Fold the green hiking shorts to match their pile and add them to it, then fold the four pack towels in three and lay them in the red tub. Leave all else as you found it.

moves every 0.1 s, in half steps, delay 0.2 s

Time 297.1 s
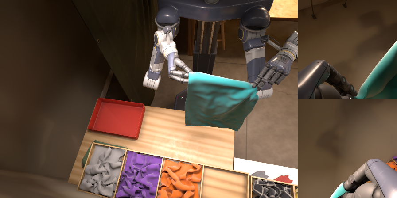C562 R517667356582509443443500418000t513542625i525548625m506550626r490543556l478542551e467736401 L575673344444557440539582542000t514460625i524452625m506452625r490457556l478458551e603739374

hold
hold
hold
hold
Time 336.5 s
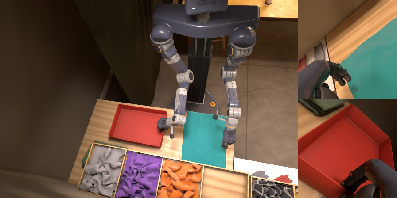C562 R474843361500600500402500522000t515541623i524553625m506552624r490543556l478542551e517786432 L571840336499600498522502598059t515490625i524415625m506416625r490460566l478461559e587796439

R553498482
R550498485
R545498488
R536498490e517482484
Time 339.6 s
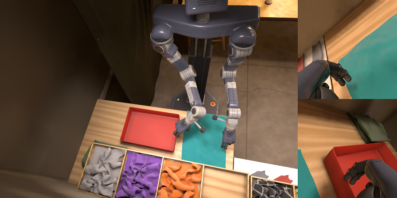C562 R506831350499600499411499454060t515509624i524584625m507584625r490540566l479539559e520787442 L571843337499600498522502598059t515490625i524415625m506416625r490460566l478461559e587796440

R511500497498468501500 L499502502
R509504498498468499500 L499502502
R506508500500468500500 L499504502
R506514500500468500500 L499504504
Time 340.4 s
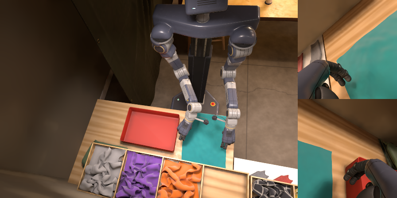C562 R510835348498600498445498417060t515509624i524584625m507584625r490540566l479539559e509793448 L571846337499600498522502598059t515490625i524415625m506416625r490460566l478461559e587796440

R502534499499470498500 L499504502
R502534499499470498500 L499502502
R502530499498472499500 L499502504
R502524501498478499500 L499502504
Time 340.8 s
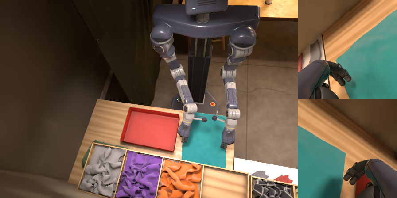C562 R511843347499600498466498406060t515509624i524584625m507584625r490540566l479539559e503795450 L571847337499600498522502598059t515490625i524415625m506416625r490460566l478461559e587796440

R500516500500486500500 L499502502
R498508501500492500500
R499502502
hold
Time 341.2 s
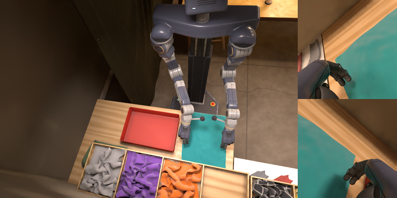C562 R511847347500600498478498402060t515509624i524584625m507584625r490540566l479539559e500795451 L571847337499600498522502598059t515490625i524415625m506416625r490460566l478461559e587796441

hold
R499504502 L499504502
R499512502 L500512500
R498518501 L500516500
R496520501 L500520500
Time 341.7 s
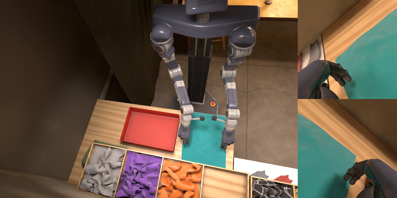C562 R511848347500600498478498402060t515509624i524584625m507584625r490540566l479539559e500795451 L571848337499600498522502598059t515490625i524415625m506416625r490460566l478461559e587796440

R496522501 L500522500
R496520501 L500520500
R498518501 L500516500
R498512501 L500512500
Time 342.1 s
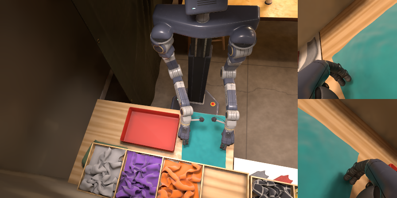C562 R510853347499600498478498402060t515509624i524584625m507584625r490540566l479539559e500795451 L571853337499600498522502598059t515490625i524415625m506416625r490460566l478461559e587796440

R499506502 L499508502
hold
L499508502
hold
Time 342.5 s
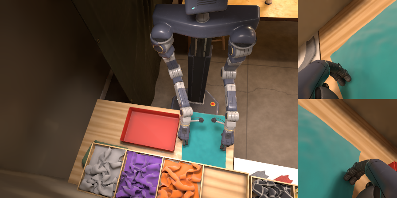C562 R510855347500600498478498402060t515509624i524584625m507584625r490540566l479539559e501795450 L571854336499600498522502598060t515491625i524415625m506416625r490460566l478461559e588796439

Rt500505500i500495500m499496500 Lt500496500i500504500m500504500
R498506506m499495500 L500506506i500505500m500505500
R500506508t500506500i500495500 L502506509i500505500m500505500
R500506508i500495500m500495500 L502506509t500496500i500505500m500505500
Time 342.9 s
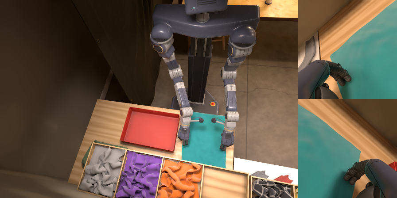C562 R510855347500600498478498402057t514510624i524582625m506583625r490540566l479539559e500795450 L571854336499600498522502598059t515492625i524418625m506418626r490460566l478461559e588797439

R500506508t501505500i500495500m500495500 L502506509t500496500i500505500m500505500
R500506508t501505500i500495500 L502506509t500496500i500505500m500505500
R500506508t500505500i500495500m500496500 L501506511t500495500i500505500m500506500
R500506508i500496500m500496500 L501506511t500495500i500506500m500506500
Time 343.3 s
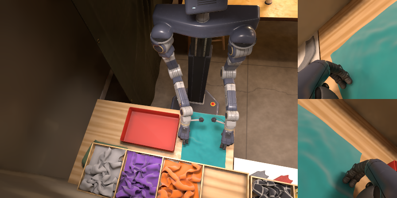C562 R511855348500600498478498402047t515514624i524575625m506576625r490540566l479539559e499795451 L571854338499600498522502598048t515487624i524424626m506424626r490460566l478461559e587796440

R500506508t500504500i500496500m500496500 L502506509t501495500i500506500m500506500
R499506510i500496500m500496500 L502506509t501496500i500506500m500506500
R499506510t501504500i500496500m500496500 L502506509t500495500i500506500m500506500
R500506508t500503501i500496500m500496500 L501506511i500506500m500506500
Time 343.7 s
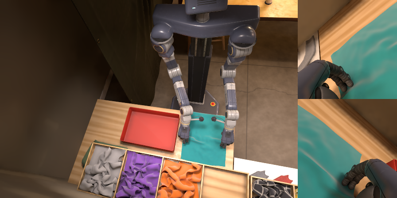C562 R511855349500600498478498402037t514519624i524570625m506572625r490540566l479539559e498796452 L572854339499600498522502598036t515482624i524431626m506431626r490460566l478461559e587796442

R500504508t500502501i500496500m500496500 L501506511t500496500i500506500m500506500
R502506509t500503501i500496500m500496500 L502506509t500496501i500506500m500506500
R502506509t500503500i500496500m500496500 L502506509t500496501i500506500m500506500
R499506510t500504500i500496500m500496500 L501506511t500495500i500506500m500506500
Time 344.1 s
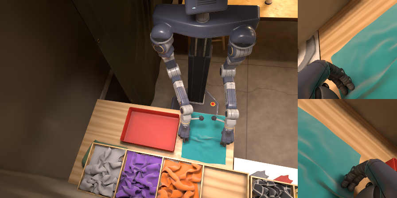C562 R511855351500600498478498402027t515524624i524565625m506567625r490540566l479539559e497796453 L572854340499600498522502598023t515477624i524439626m506439626r490460566l478461559e587796443

R500506508t500503500i500496500m500496500 L501508511t500493500i499506500m500506500
R500506508t500502500i500495500m500496500 L502508509t500494500i499507500m500506500
R500506508t500502500i500495500m500496500 L501508511t500494500i500507499m500507499
R502506509t500502501i500495500m500496500 L501508511t500498500i500508498m500502499
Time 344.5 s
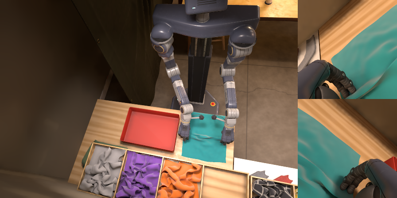C562 R511855352500600497478497402017t515529624i524560625m506562625r490540566l479539559e495796454 L572854341499600497522503598012t515472625i524445626m506445626r490460566l478461559e587796444

R501506511t500502501i500495500m500496500 L501508511t501480494i497510496m499511495r500500499l501500499
R499506510t501503501i500494500m500496500 L500508513t504465485i495514493m498519489r500500497l501500497
Rt501504500i499494499m500496500 L501508511t506455476i494518490m497525485
R498506506t501504500i499493499m500496500 Lm498519487r500500497
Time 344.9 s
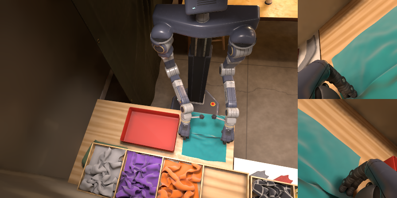C562 R512854353500600497478497402009t514533624i524555626m506557625r490540566l479539559e494796455 L572854342499600497522503597001t516467624i523453624m507448626r490460566l479461559e586796446

Rt500505500i499494498m500495500 Li493520489m498517488r500500497l501500498
Rm500495500 Lt505458477i493521489m498517489l501499498
Rt501506500m500495500 Lm498518488r500500497l500499498
Rt501501500i500499500m500494500 Lt505457476i492521488r500500497l500500498
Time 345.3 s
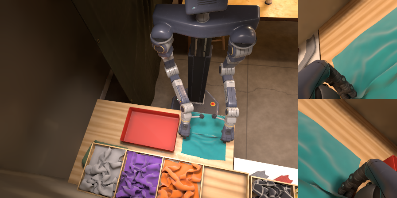C562 R512854353500600497478497402001t514535625i524549625m506553625r490540566l479539559e494796455 L573854343499600497522503597000t516465624i523452625m506454623r490460562l479460556e586795446

Rt502519494i497492497m499492496r500500499 Lm497519488l500500498
Rt505535484i494485493m498485490r500500497l500500498 Lt505456476r500499497l500499498
Rt507546473i492479488m498480485 Ll500499498
Rr500500497l501500497 Lm497519487
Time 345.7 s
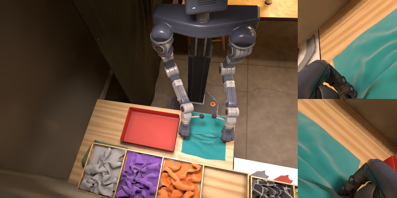C562 R512854353500600497478497402000t514535625i524548625m506549626r490540565l479539559e494796455 L573854343499600497522503598000t516466624i524453625m506455624r490460559l479460553e586795446

Rt507544474i491480489r500500497 Lr499499499l500499499
Rr500500497l501500498 Lt505456475
R497502503r500500497l500500498 L500502506r500499499
R498488506r500500497l500500498 L500488506500500500500r500498499
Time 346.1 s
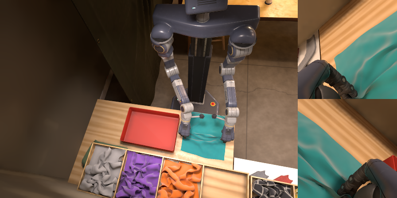C562 R512854353500600497478497402000t514538624i524548625m506550625r490540561l479540556e494796455 L573854343499600497522503598000t516465624i524452625m506455625r490458557l478458551e586795446

R498470506498498501500l500500498 L500470506498502499500
R500450506m498480487r500501498l500501498 L500450506
R502436509496496501500 L500436506496502501500
R502428509496496501500l500501499 L500426506496504501500
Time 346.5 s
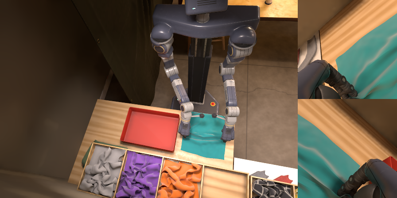C562 R512850354499600496479496402000t514538624i524547625m506549625r491540558l479540553e491797457 L573850343499600497523503597000t517464624i524453625m506455624r490457556l478458551e586795448

R502424509496496501500r499501499l500501499 L500422508496504501500
R502422509496496501500 L500424506495504503500
R501422511496496501500r499501499l500501499 L500424506495504503500
R500424513494498500500r500502499 L500422508495504503500
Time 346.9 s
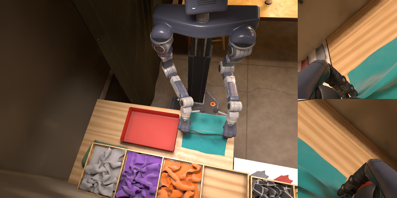C562 R512834355499600493482493402000t514538624i524547625m506549625r490541557l479541552e489797458 L573834345498600493525507597000t517464624i524453625m506455624r490457556l478458551e586795449

R502424513493498502500 L500422508493504502500
R502424515493496502500e515500500 L500424508493504502500
R500424515494496500500e519500499 L500424508493504502500
R500424513494496500500 L500422508493504502500
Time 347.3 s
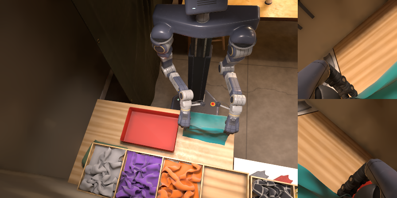C562 R512816358498599488484488402000t514538624i524547625m506549625r490543556l478542551e489797458 L573816346496599488528512595000t517464624i524453625m506455624r490457556l478458551e586795448

R499424512493496502500 L498422508493504502500
R499424512493496502500 L498424506493504502500
R497422510493496502500 L496424505493502502500
R496422505491498502500 L496424505493502502500
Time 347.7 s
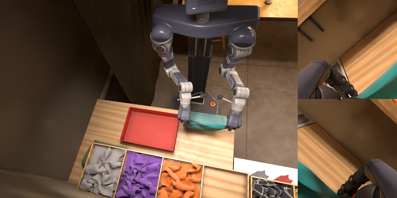C562 R512799360498598482487482402000t514538624i524547625m506549625r490543556l478542551e495796456 L572799347494598483530518594000t517464624i524453625m506455624r490457556l478458551e587796443

R493424502489500501500 L495424503491502504500
R490424499489500501500 L492424498491500504500
R488424497489500501500e559480469 L487424494491500504500
R485426494489500501500e560476465 L485424494489500503500
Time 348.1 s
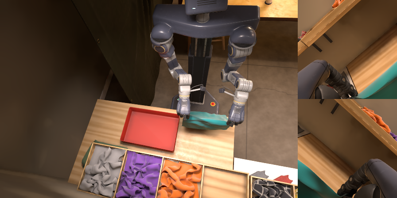C562 R511782360497597475489475404000t514538624i524547625m506549625r490543556l478542551e506794450 L571782347492597476531525592000t517464624i524453625m506455624r490457556l478458551e588797430

R484428491489500503500e555474460 L486426492489500503500
R484432489489500503500 L484432491491500504500
R486440490491500502500 L484440491493500504500
R488452492494500500500 L488452492493500502500
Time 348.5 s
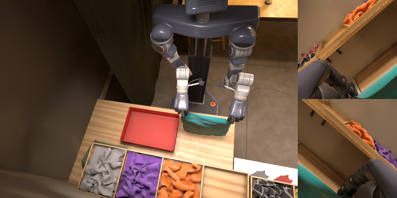C562 R508766358496594467489467406000t514538624i524547625m506549625r490543556l478542551e518788441 L568766345490594468530533589000t517464624i524453625m506455624r490457556l478458551e590795413

R491466495494500500500 L491466495
R494484500 L494484498498502501500
hold
L499498504
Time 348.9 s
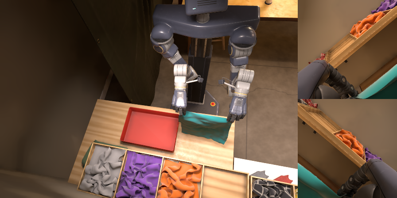C562 R506756355495593463489463408000t514538624i524547625m506549625r490543556l478542551e522784436 L566756342488593465530537588000t517464624i524453625m506455624r490457556l478458551e591791403

hold
hold
hold
hold
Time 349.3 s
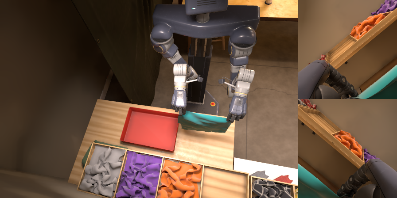C562 R506756356495593463489463408000t514538624i524547625m506549625r490543556l478542551e522784436 L566756342488593465530537588000t517464624i524453625m506455624r490457556l478458551e591791403

hold
R499500504
hold
hold
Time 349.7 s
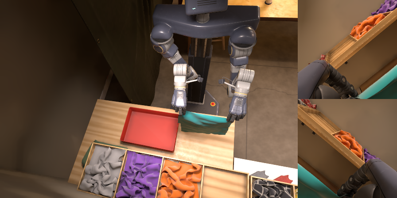C562 R506756356495593463489463408000t514538624i524547625m506549625r490543556l478542551e522784436 L566756342488593465530537588000t517464624i524453625m506455624r490457556l478458551e591791403

hold
hold
hold
hold
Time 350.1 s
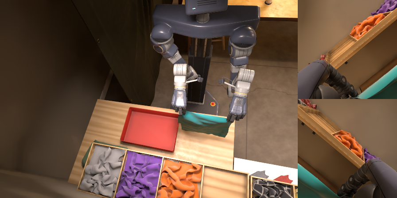C562 R506757356495593463489463408000t514538624i524547625m506549625r490543556l478542551e522784436 L566756342488593465530537588000t517464624i524453625m506455624r490457556l478458551e591791403

hold
hold
hold
hold
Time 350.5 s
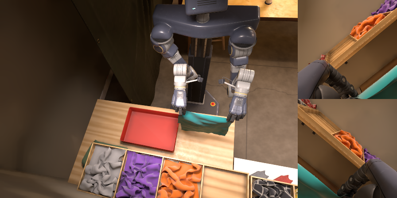C562 R506757356495593463489463408000t514538624i524547625m506549625r490543556l478542551e522784436 L566756342488593465530537588000t517464624i524453625m506455624r490457556l478458551e591791403

hold
hold
hold
hold
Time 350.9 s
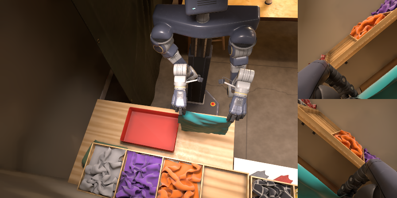C562 R506757356495593463489463408000t514538624i524547625m506549625r490543556l478542551e522784436 L566756342488593465530537588000t517464624i524453625m506455624r490457556l478458551e591791403

hold
hold
hold
hold
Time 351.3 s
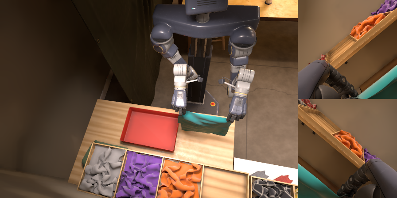C562 R506757356495593463489463408000t514538624i524547625m506549625r490543556l478542551e522784436 L566756342488593465530537588000t517464624i524453625m506455624r490457556l478458551e591791403

hold
R489494503496500501500 L489494503496500501500
R476488503491502502500 L479488502493500502500
R464482502489504501500 L466482503491502504500
R456478502487504502500 L455478504486504504500
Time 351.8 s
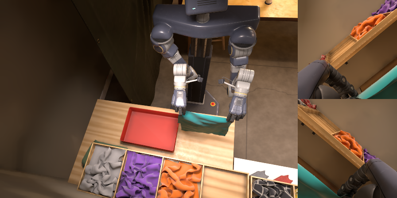C562 R504756356495592461489461409000t514538624i524547625m506549625r490543556l478542551e521785436 L564756342487592463530539587000t517464624i524453625m506455624r490457556l478458551e590792403

R451478504483504501500 L451476504484504506500
R446478507480504503500 L448478506481504507500
R445482511480506503500 L445482511481504507500
R444488515480506503500e469520522 L444488515481504507500
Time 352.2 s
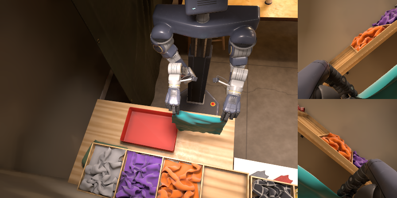C562 R494751355492587451487451414000t514538624i524547625m506549625r490543556l478542551e517787435 L555751342483587454530549582000t517464624i524453625m506455624r490457556l478458551e588792405

R443494517487506502500e472516517 L443494517486504504500
R444498519493506502500e476510503 L444498521493504502500
R444500519496506501500 L444500521497504503500
R444500519498506501500 L444500519497504503500
